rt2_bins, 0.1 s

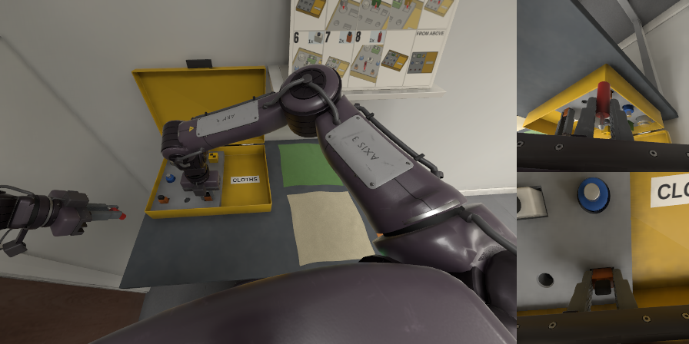R 477 76 53, 0 0 -100, -21 -98 0, 25. L 436 322 144, 28 -45 -85, 84 54 0, 17. Base. Head -15 52. Camera 128 -16 598, 59 -16 -79, -26 -97 0

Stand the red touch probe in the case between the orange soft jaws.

0 128 128 128 128 128 128 158 128 128 128 128 128 128 232 128 128 128 128 128
